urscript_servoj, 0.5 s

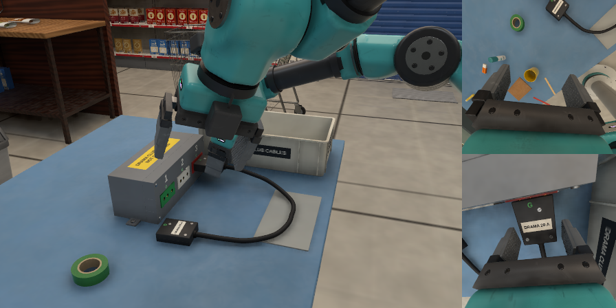R joints -3 72 40 161 -54 -5, 873 -88 53, 27 8 -96, 25 -97 -1, 74. L joints -10 23 107 -41 34 171, 659 251 276, 41 -1 -91, -66 -70 -29, 94. Camera 373 612 486, 50 -75 -43, -84 -55 -1
servoj([-0.0534, 1.2489, 0.7058, 2.8017, -0.9457, -0.0791]) # right
rq_move(54) # right
servoj([-0.1673, 0.4058, 1.8721, -0.7146, 0.5934, 2.9778]) # left
rq_move(0) # left

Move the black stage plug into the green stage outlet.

servoj([-0.0514, 1.2746, 0.6767, 2.7928, -0.9496, -0.0790]) # right
servoj([-0.1673, 0.4056, 1.8719, -0.7137, 0.5935, 2.9771]) # left
